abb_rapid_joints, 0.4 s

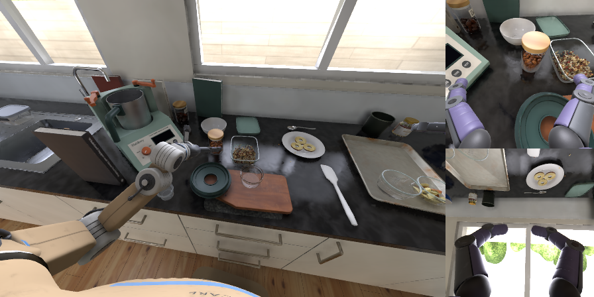R joints 122 71 -95 118 -70 -19 44, 508 -402 344, 82 0 -58, 0 100 0, 36, tips 0 -27 130, 0 26 130. L joints 18 20 -30 118 19 -75 111, 525 238 134, 83 1 -56, 4 -100 4, 126, tips 0 96 131, 0 -96 133. Torso joints 586. Base. Head 14 43. Camera 97 19 561, 71 18 -69, 25 -97 0
T_ROB_R: MoveAbsJ [122.4,70.6,-94.5,118.1,-69.7,-18.7,44.2], vmax, fine, tool0;
T_ROB_R: g_MoveTo 36.1;
T_ROB_R: Set_thumb [0.0,-26.7,130.2];
T_ROB_R: Set_index [0.0,26.0,130.4];
T_ROB_L: MoveAbsJ [18.4,20.5,-30.0,118.0,18.5,-75.5,111.1], vmax, fine, tool0;
T_ROB_L: g_MoveTo 126.1;
T_ROB_L: Set_thumb [0.0,95.8,131.4];
T_ROB_L: Set_index [0.0,-95.7,132.7];
Set_torso [586.5];
Set_base [0.0,0.0,0.0];
Set_head [14.3,43.1];

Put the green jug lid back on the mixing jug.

T_ROB_R: MoveAbsJ [122.4,70.5,-94.5,118.1,-69.7,-18.7,44.3], vmax, fine, tool0;
T_ROB_R: Set_thumb [0.0,-27.1,130.0];
T_ROB_R: Set_index [0.0,26.2,131.1];
T_ROB_L: MoveAbsJ [6.9,6.5,-19.2,127.6,3.7,-81.0,97.0], vmax, fine, tool0;
T_ROB_L: Set_thumb [0.0,95.7,130.5];
T_ROB_L: Set_index [0.0,-96.0,132.1];
Set_base [0.0,-0.2,0.0];
Set_head [14.2,43.0];
